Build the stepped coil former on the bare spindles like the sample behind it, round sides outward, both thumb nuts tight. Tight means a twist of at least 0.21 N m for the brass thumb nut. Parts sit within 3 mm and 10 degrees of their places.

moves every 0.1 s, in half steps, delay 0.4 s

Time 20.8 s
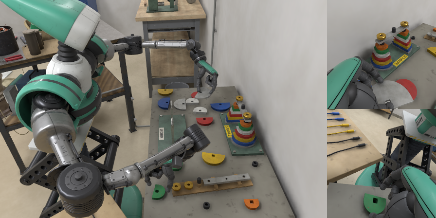C534 R486660389491598481408500540032t515514624i515579625m506543575r490540566l479539559e447611347 L538643505474585453411498546027t515483624i515426625m506455563r490457556l478459551e454612576

L445470409500548502500e548496441
L445472409500548502500e547494435
L445474407500546502500e546492427
L442482405500546502500e544496421
L442490405500546500500e539496416
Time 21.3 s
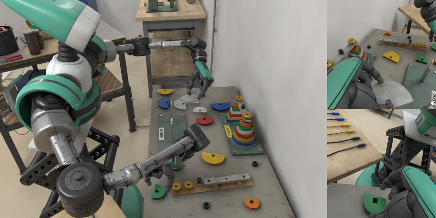C534 R486660389491598481408500540032t515514624i515579625m506543575r490540566l479539559e447612347 L525634484458584467436498577027t515483624i515426625m506455563r490457556l478459551e466611566

L446498415500542500500e531498419
L453504426500536500500e524498426
L466508444500526502500
L477508463500518502500
L488504484500510500500
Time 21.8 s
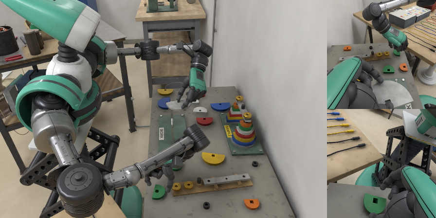C534 R486660389491598481408500540032t515514624i515579625m506543575r490540566l479539559e447612347 L509629458446584491478496597027t515483624i515426625m506455563r490457556l478459551e478610546

hold
hold
L500498500
L500500498
L505502491498500502500
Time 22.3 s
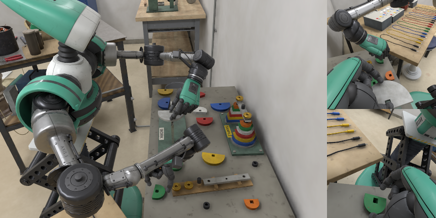C534 R486660389491598481408500540032t515514624i515579625m506543575r490540566l479539559e447612347 L501630445445583504500496600027t515483624i515426625m506455563r490457556l478459551e482610533

L509508489
L507514491500500502500
L504524497
L502532500
L500540500
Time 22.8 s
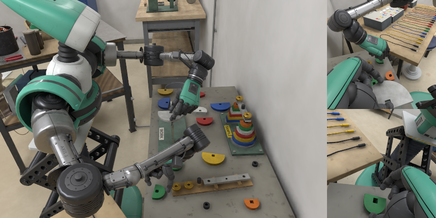C534 R486660389491598481408500540032t515514624i515579625m506543575r490540566l479539559e447612347 L501630444445583503500496600027t515483624i515426625m506455563r490457556l478459551e482610532

L500546500
L500550500
L500562498e492524503
L500574498e492526501
L498586498e490534499
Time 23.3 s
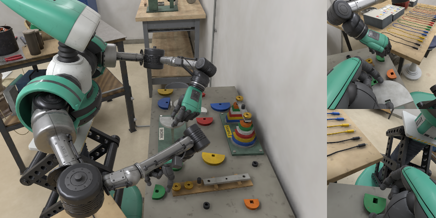C534 R486660389491598481408500540032t515514624i515579625m506543575r490540566l479539559e447612347 L502637443444583503500496600027t515483624i515427625m506455563r490457556l478459551e482613530

L500590498e490538497
L500572498e492530497
L500550498t498487498i501510498e494520497
L500524498t499495500i500503500e496510499
Lt500501500i500499500e498504500
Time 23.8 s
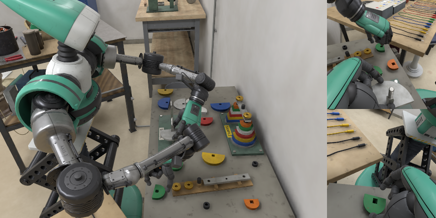C534 R486660389491598481408500540032t515514624i515579625m506543575r490540566l479539559e447612347 L502654444444583504501496600029t517485624i515427625m506455563r490457556l478459551e480620530

Lt500501500i500498500
L502498498t500501500i500497500
L512484500t500502500i500496500
L527464502i500496500
L544438512t499507499i500491500m500501504r500501502l500501502
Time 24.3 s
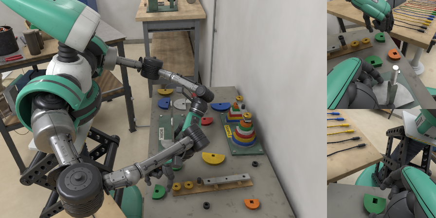C534 R486660389491598481408500540032t515514624i515579625m506543575r490540566l479539559e447612347 L502665444444583504501496600030t517486625i515427625m506455563r490457556l478459551e479624530

L553418521t499509500i500488501m500501506r500502506l500501503
L541398537t498506500r500502504l501503504e512446502
L519388550500502500500i500494500m500500506r500502506l501501505e509444523
L499394565500514498500m500500506r500501505e505452534
L484412577500528498500r500501505l500500503e502462528
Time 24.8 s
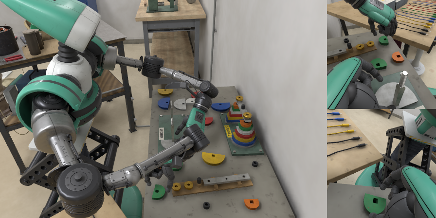C534 R486660389491598481409500540032t515514624i515579625m506543575r490540566l479539559e447612346 L508658444444583504501496600036t517490624i515422625m506455563r490457556l478459551e480621527

L474438590497548496500r500500502e501472522
L468458603497568494500r500500501l500500502e499468520
L463484610497580494500e498460529
L461504614497584494500e492444544
L460524617495584497500e485424553
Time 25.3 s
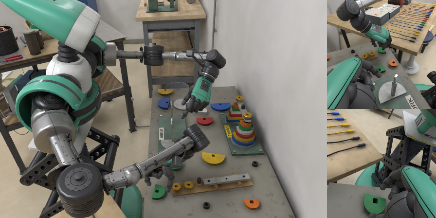C534 R486660389491598481408500540032t515514624i515579625m506543575r490540566l479539559e447612347 L512632459446583508510497599047t515496624i515411625m506456573r490460565l479461558e482608532

L459536615496584499500e477414552
L459550613494584499500e472424548
L462562606494584499500e472452546
L465574600492582501500e473462540
L466586590492582503500e476462530
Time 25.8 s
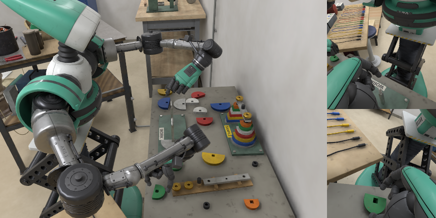C534 R486660389491598481409499540032t515514624i515579625m506543575r490540566l479539559e447612347 L503629488466587536570497572047t515496624i515411625m506456574r490460566l478461560e480596542

L470590577494576503500e481474523
L478584560494568503500e487498522
L485568538494554503500e494510515
L489548524496536503500
L493526511498518500500
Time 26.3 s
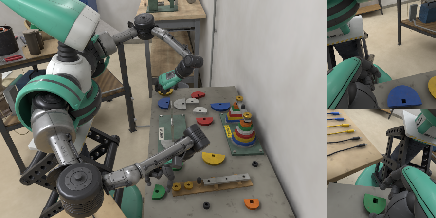C534 R486660389491598481408499540032t515514624i515579625m506543575r490540566l479539559e447612347 L495645514498590544600499506047t515496624i515411625m506456574r490460566l478461560e473581554

L499510504500506500500
hold
hold
L496510501t500498500i500502500
L492522501t500496500i500505500
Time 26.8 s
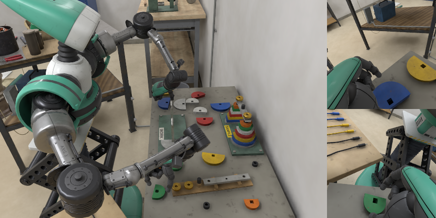C534 R486660389491598481408500540032t515514624i515579625m506543575r490540566l479539559e447612347 L491660524514591538594500466047t515496624i515411625m506456574r490460566l478461560e471582557

L492530503t500498500i500501500
L496528501t500496500i500504500
L500522500t500499500
L500516500t500496500i500505500
Lt500496500i500505500
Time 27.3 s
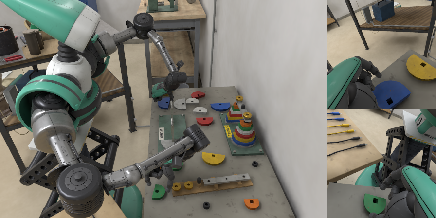C534 R486660389491598481408500540032t515514624i515579625m506543575r490540566l479539559e447612347 L491662524514591538594500465046t515495624i515412625m506456574r490460566l478461560e471584557

Li500505500
Lt500496500i500505500
hold
L500500500t500491499i501508499m500500498r500500498l501500498
L500498498t501487499i502512499m500500497r500500497
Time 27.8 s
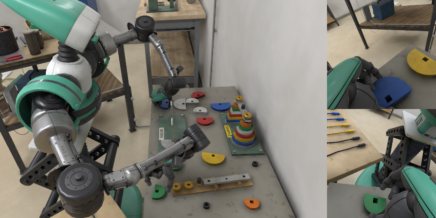C534 R486660389491598481408500540032t515514624i515579625m506543575r490540566l479539559e447612347 L490668524514591538594500465038t515491624i515418625m506456574r490460566l478461560e472586557

L499480494m500500497l501500497
L500456486500498500500t501486499i501514499m500500497r500500497
L504428467500488500500m500500497r500500497l501500498e500466486
L507408449500476500500m500500497l500500498e504460473
L510398430500456500500t501485498m500500497r500500497l500500498e509464466
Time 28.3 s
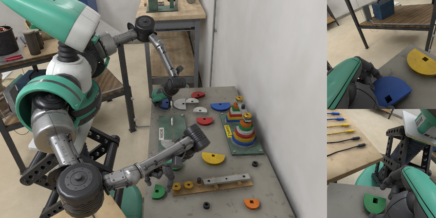C534 R486660389491598481408500540032t515514624i515579625m506543575r490540566l479539559e447612347 L491668524514591538594500465035t515488624i515421625m506456572r490460564l479461558e472586557

L513398417500438500500e511472460
L513408407500428500500m500500497r500499497l500499498e515478451
L516414399500424500500e513476450
L517430391500424500500e515484447
L516442383500424500500t501486499i501513498m500499498r499499498l500499498e512488452
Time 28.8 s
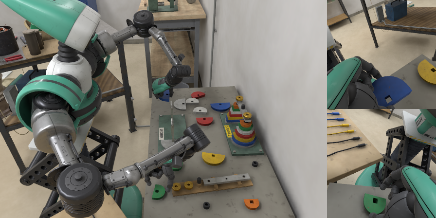C534 R486660389491598481408500540032t515514624i515579625m506543575r490540566l479539559e447612347 L492649514508591540598500482034t515488624i515422626m506456568r491460560l479461555e473578552

L517460376500424500500e516508457
Re500498500 L517478374500422500500e522538471
L517498373500422500500e525562478
L517512376500424500500t502485498r500498500e520566485
L515520391498432500500e516562488
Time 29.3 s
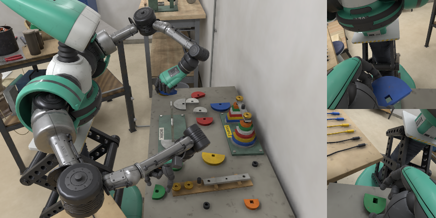C534 R486660389491598481408500540032t515514624i515579625m506543575r490540566l479539559e447612347 L495629487482591536589500546034t515488624i515422626m506456564r490459557l479459553e476573540

L510524410498444500500e511546490
L507524436498458498500e506528497
L504518459498472498500
L503512479
hold
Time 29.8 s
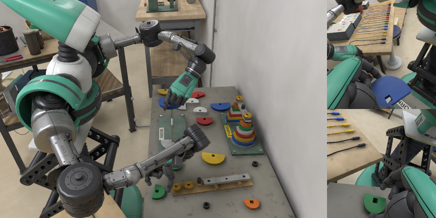C534 R486660389491598481408500540032t515514624i515579625m506543575r490540566l479539559e447611347 L499627457464591520547499588034t515488624i515422625m506455563r490458556l478459551e481586533

L500502500500498498500
hold
hold
hold
hold
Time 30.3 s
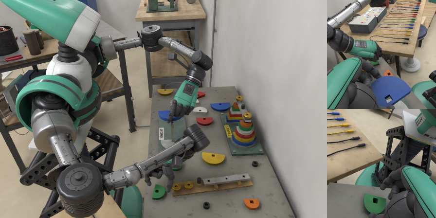C534 R486660389491598481408500540032t515514624i515579625m506543575r490540566l479539559e447612347 L500632444460591509522500598034t516488624i515422625m506455563r490457556l478459551e482590532

L504504497509500505500
L508512497517498508500
L508518497513498506500
L504524497
L500530500
L498536502
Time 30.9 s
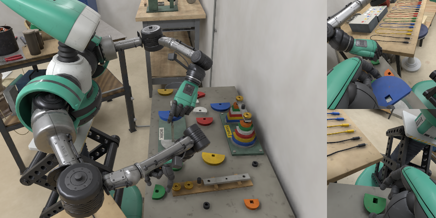C534 R486660389491598481408500540032t515514624i515579625m506543575r490540566l479539559e447612347 L501632444460591510521498598034t516488624i515422625m506455563r490457556l478459551e482590531

L500540502e502512500
L500546500t500486499l500499500
L500554498
L500566500
L500574500
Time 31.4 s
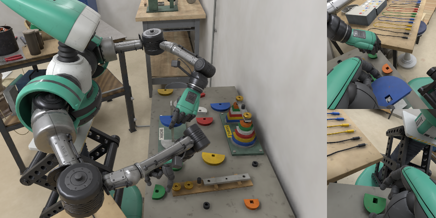C534 R486660389491598481408500540032t515514624i515579625m506543575r490540566l479539559e447612347 L501639444457589515521493598034t516488624i515422625m506455563r490457556l478459551e483593528

L500574500e501532492
L500560500e499522492
L500540500t500489499i501509499
L500520500t500496500i500503500
Lt500501500i500499500
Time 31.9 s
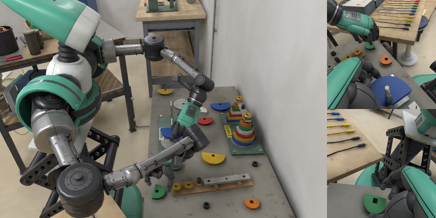C534 R486660389491598481408500540032t515514624i515579625m506543575r490540566l479539559e447612346 L501655444457589515521493598035t515488624i515422625m506455563r490457556l478458551e484600527

R500500500 Lt500501500i500499500
L502496500t500502500i500498500
L512482498t500502500i500498500
L526466498t500503500i500497500
L543444504t500504500i500493500m500501504r500500503l500500502
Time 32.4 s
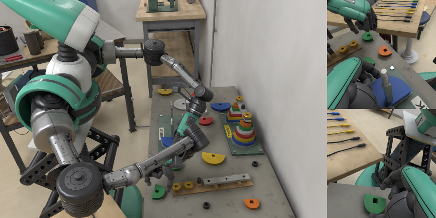C534 R486660389491598481408500540032t515514624i515579625m506543575r490540566l479539559e447611347 L501664444457589515521493598036t515490625i515422625m506455563r490457556l478458551e483604526

L553424515t500502500m500502507r500502506l501502505
L543404532t499500500i500496500m500502508r500501504l500502503e499454504
L523396551500498500500m500500506r500502505l501502505e497446535
L507402578500496498500t500499500i500501500m500500504r500502503e490448570
L493416598498496498500t500499500r500502503l501501504e481460594
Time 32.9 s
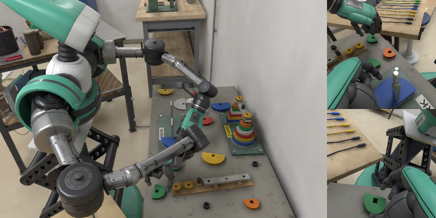C534 R486660389491598481408500540032t515514624i515579625m506543575r490540566l479539559e447611347 L507658444457589515521493598042t515493625i515417625m506455564r490457557l478458552e484602524

L485440613498496498500m500500502r500500502l500500502e470474607
L479468622498496500500r500500502e463490610
L477492626498496500500l500500501e456502607
L477508628498496500500e448508602
L477522628498496500500e444516593
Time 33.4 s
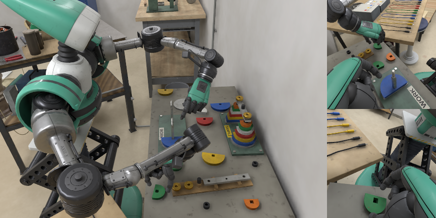C534 R486660389491598481409500540032t515514624i515579625m506543575r490540566l479539559e447611347 L512633460458590513518494598043t515493624i515414625m506457573r490460564l479461558e481590536

L477532626498496500500e441520583
L479540624e437520573
L479544622498498500500e434518566
L478550620498496500500
L480554618498496500500
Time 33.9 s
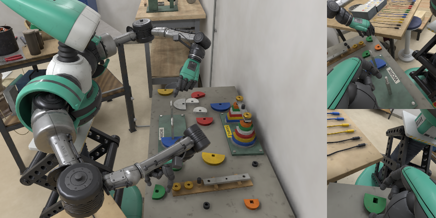C534 R486660389491598481409499540032t515514624i515579625m506543575r490540566l479539559e447612347 L507631489458590510515496599043t515493624i515414625m506457574r490460566l478461560e469590563

L480558616498496498500
L481560612
L484562601500496498500
L486560585
L488548562500498500500
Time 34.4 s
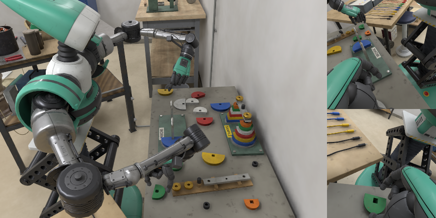C534 R486660389491598481408500540032t515514624i515579625m506543575r490540566l479539559e447611347 L500643524458591506511499599043t515493624i515414625m506457574r490460566l478461560e451596580

L494534541
L497518521
L499506506500500500500
hold
hold
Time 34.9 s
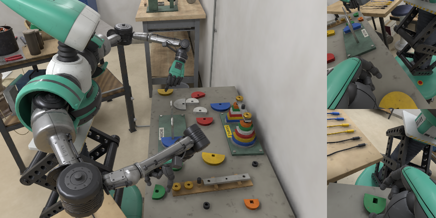C534 R486660389491598481409500540032t515514624i515579625m506543575r490540566l479539559e447611347 L495658548459591503508500600043t515493624i515414625m506457574r490460566l478461560e441601586

L494510499500502498500e498494502
L490524501500504498500
L492530501500504500500
L496528501t500498500i500502500
L498524500t500496500i500504500
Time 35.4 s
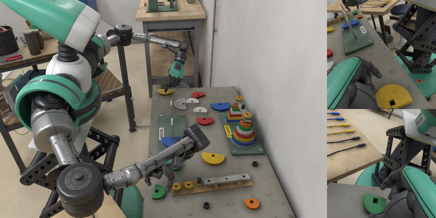C534 R486660389491598481408500540032t515514624i515579625m506543575r490540566l479539559e447611347 L495661551459591503507500600043t515493624i515414625m506457574r490460566l478461560e440602586

L498516500i500504500
L498508500t500496500i500505500
Lt500496500i500505500
L500500500i500505500
Lt500497500i500505500
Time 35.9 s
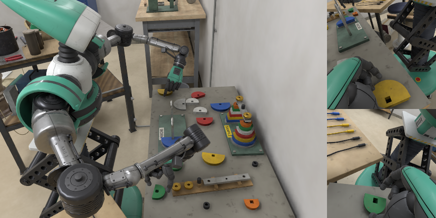C534 R486660389491598481408500540032t515514624i515579625m506543575r490540566l479539559e447612346 L493667551459591504510500600040t515491624i515415625m506457574r490460566l478461560e441602586

Lt500501500i500501500
L500496498t500496500i501504500m500500499l500500499
L500482488t500491499i501509499m500500497r500500497l501500497
L500462474t500486498i501513498
L502442445m500500497r500500497
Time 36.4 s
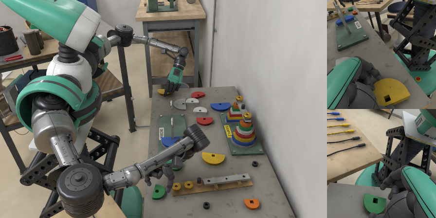C534 R486660389491598481408500540032t515514624i515579625m506543575r490540566l479539559e447612346 L493669551460591504510500600033t515488625i515422626m506457574r490460566l478461560e441602586

L503428419t501485498i501513498m500500497r500500497l501500497
L504422400m500500497
L504422395500498502500m500500497r500500497e530478484
L505426390500496502500m500500497r500500497l500500498e535472479
L504430386500496500500
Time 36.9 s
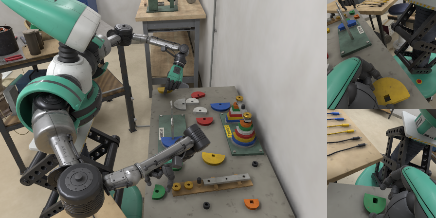C534 R486660389491598481408500540032t515514624i515579625m506543575r490540566l479539559e447612346 L494662545460591504510500600030t515485624i515425625m506456571r490460563l479461557e441601586

L504436382500496500500m500500497r500499497l500500498
L504442380498496500500
L505450378498496500500e558476452
L505456376500496500500m500499498r499499499l500499499e557472446
L506466372500494500500e560476435
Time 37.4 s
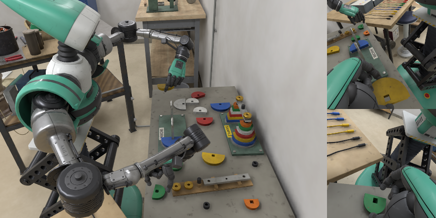C534 R486660389491598481408500540032t515514624i515579625m506543575r490540566l479539559e447611347 L496642517459591504508499600029t515485624i515425625m506456567r490460559l479461554e449595581

L506476368e559480427
L506490368498496500500r500498499l500499499e557486419
L506498370e553494416
L507508378500496498500e545500417
L507516392500496498500e536502422
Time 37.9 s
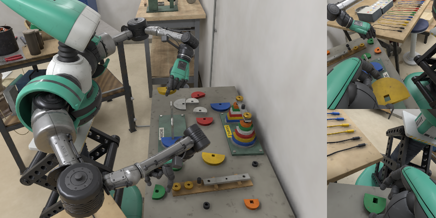C534 R486660389491598481408500540032t515514624i515579625m506543575r490540566l479539559e447611347 L498630485459591503505499600030t515485624i515425625m506456563r490459557l479460552e465590568

L505516419498496498500e524498438
L503514449e515502460
L503508477
L503504494
hold
